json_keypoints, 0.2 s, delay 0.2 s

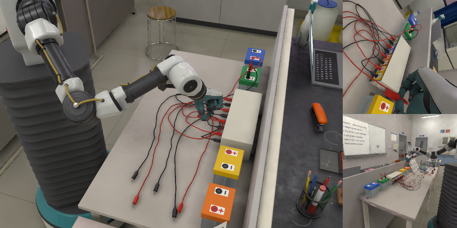R 489 -512 250, 17 -34 -93, 74 66 -11, 0, tips 18 37 106, 19 54 107, 6 45 63, -10 43 56, -22 42 51. Base. Camera 108 -1250 1019, 23 70 -67, 95 -31 0
{"arm": {"points": [469.2, -471.5, 361.2, 482.0, -518.9, 251.3, 496.7, -505.6, 249.1], "thumb": [17.6, 36.7, 105.6], "index": [19.4, 54.3, 107.4], "middle": [6.3, 44.7, 62.8], "ring": [-10.1, 43.4, 55.8], "little": [-22.0, 42.0, 51.0]}, "base": [0.0, 0.0, 0.000]}

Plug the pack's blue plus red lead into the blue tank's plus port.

{"arm": {"points": [497.6, -468.9, 374.7, 506.9, -520.3, 266.2, 525.3, -511.9, 265.7], "thumb": [17.5, 38.7, 104.7], "index": [19.4, 52.3, 106.5], "middle": [6.3, 44.7, 65.8], "ring": [-10.1, 42.4, 57.8], "little": [-21.0, 41.0, 53.0]}, "base": [0.1, 0.1, 0.000]}
